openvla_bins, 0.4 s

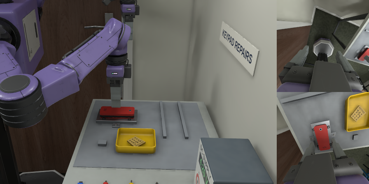R -69 21 875, -1 90 44, -2 44 -90, 58. L -45 -243 1133, -2 90 44, 14 44 -89, 94. Camera 481, 2 -90 -44

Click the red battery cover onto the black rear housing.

95 87 108 128 128 129 255 128 128 128 128 128 128 255
